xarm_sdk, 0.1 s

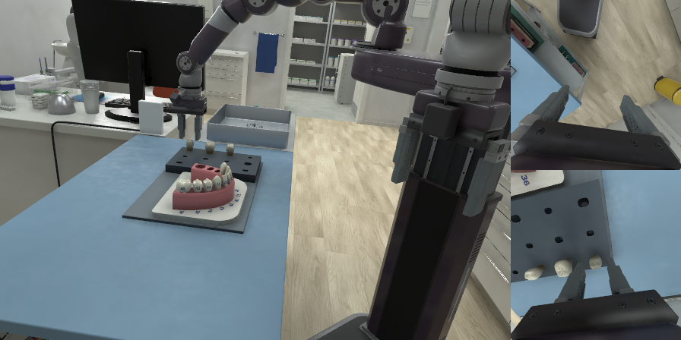R 409 -563 85, 0 1 -100, 74 -67 0, 41. L 418 229 251, 0 0 -100, 0 100 0, 94. Base. Camera 873 443 439, -54 -75 -39, -82 56 8
right.set_servo_cartesian([408.5, -563.3, 84.8, -179.7, -0.2, 48.0])
right.set_gripper_position(368)
left.set_servo_cartesian([418.5, 229.1, 250.5, 180.0, -0.1, 180.0])
left.set_gripper_position(850)
base.move(0.0, 0.0, 0.0)

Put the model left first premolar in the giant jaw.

right.set_servo_cartesian([408.6, -564.2, 66.3, -179.9, -0.2, 48.0])
left.set_servo_cartesian([418.5, 228.8, 250.5, 180.0, -0.1, 180.0])
